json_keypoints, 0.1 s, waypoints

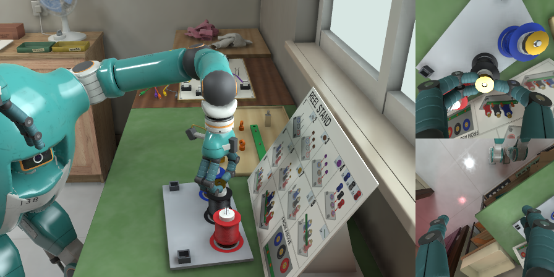R 379 -223 280, 0 0 -100, 0 100 0, 126, tips 0 -75 146, 12 74 147, -12 74 147. L 589 137 90, 0 0 -100, 6 100 0, 22, tips 0 21 129, 12 -18 130, -12 -16 130. Base. Camera 1009 -551 628, -49 74 -46, 84 54 -2
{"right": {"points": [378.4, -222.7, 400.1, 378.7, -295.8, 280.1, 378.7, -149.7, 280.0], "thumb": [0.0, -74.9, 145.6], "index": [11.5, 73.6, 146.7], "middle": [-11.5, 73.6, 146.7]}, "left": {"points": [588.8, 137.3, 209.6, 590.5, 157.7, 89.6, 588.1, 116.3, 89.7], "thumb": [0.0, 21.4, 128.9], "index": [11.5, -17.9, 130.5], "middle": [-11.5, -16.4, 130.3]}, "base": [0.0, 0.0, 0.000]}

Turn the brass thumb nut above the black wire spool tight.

{"right": {"points": [378.5, -222.7, 400.0, 378.7, -295.8, 280.0, 378.6, -149.7, 280.0]}, "left": {"points": [588.5, 137.1, 210.1, 597.5, 147.2, 90.2, 580.6, 127.8, 90.1], "thumb": [0.0, 11.5, 124.2], "index": [11.5, -7.6, 125.9], "middle": [-11.5, -6.4, 125.8]}, "base": [-0.5, 0.2, 0.000]}
